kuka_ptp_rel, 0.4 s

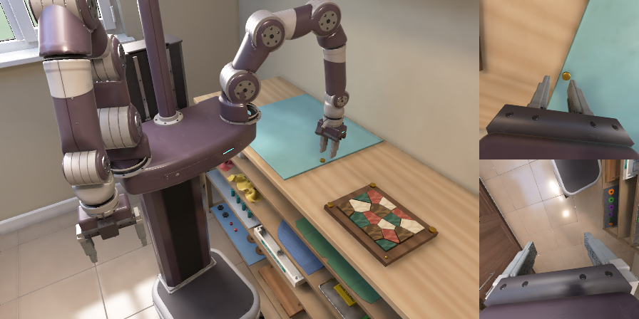R joints 31 -7 33 131 1 23 -17, 247 -301 1067, 0 0 -100, 26 96 0, 94. L joints 67 29 41 98 2 12 20, 193 493 923, 1 0 -100, -100 2 -1, 36. Torso joints 819. Base. Camera 777 -366 1645, -63 48 -60, 62 78 -2

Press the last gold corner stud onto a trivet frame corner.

R: PTP_REL {A1 0.09, A2 -0.05, A3 0.01, A4 0.05, A5 0.04, A6 -0.02, A7 -0.12}
L: PTP_REL {A1 2.21, A2 1.47, A3 1.20, A4 -0.50, A5 0.04, A6 -2.06, A7 -5.62}
